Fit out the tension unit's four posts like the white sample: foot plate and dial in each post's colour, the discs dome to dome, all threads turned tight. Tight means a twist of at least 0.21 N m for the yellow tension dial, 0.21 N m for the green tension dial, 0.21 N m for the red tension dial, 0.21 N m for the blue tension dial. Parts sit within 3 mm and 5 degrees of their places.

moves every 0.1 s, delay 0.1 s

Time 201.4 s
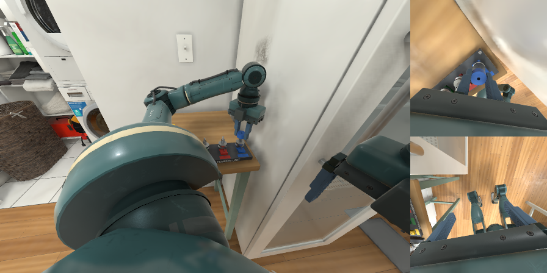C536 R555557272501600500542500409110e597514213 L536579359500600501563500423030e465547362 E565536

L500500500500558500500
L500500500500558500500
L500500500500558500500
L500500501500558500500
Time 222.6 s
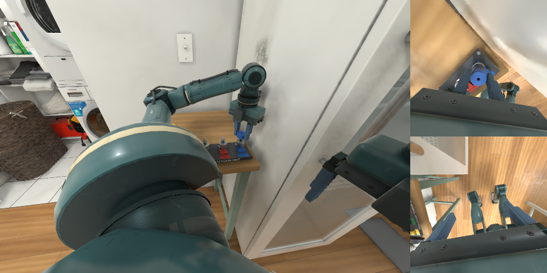C536 R555557272501600500542500409110e597514213 L537579360500600500565500424034e465547362 E565536

hold
hold
L500500500500511500492
L500500500500530500500
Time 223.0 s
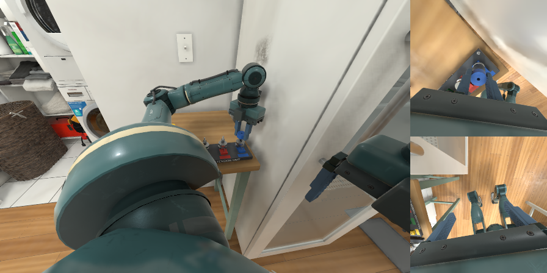C536 R555557272501600500542500409110e597514213 L537579360500600500564500424031e465547362 E565536

L500500500500545500500
L500500500500550500500
L500500500500551500500e499497500
L500500500500551500500
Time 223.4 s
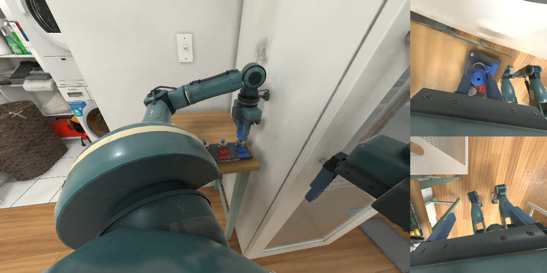C536 R555557272501600500542500409110e597514213 L537579359500600500515500401030e465547362 E565536

L500500501500551500500
L500500501500550500500
L500501501500550500500
L500501501500551500500
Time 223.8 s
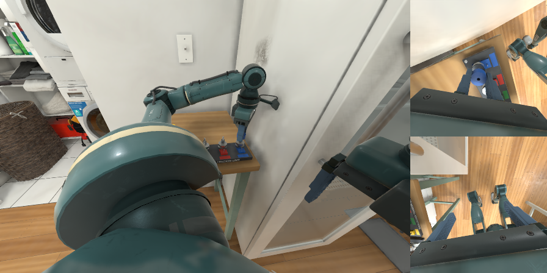C536 R555557272501600500542500409110e597514213 L537580359500600500445500416030e465547362 E565536

L500501501500551500500
L500501501500552500500
L500501501500551500500
L500501501500551500500
